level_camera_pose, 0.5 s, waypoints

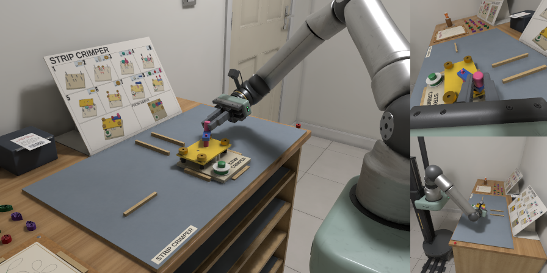R 17 399 928, -70 33 -63, -64 8 76, 17. Base. Camera 486, 1 43 90, 100 -1 0
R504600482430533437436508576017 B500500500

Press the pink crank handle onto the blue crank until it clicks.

R504602482430534437436507576000
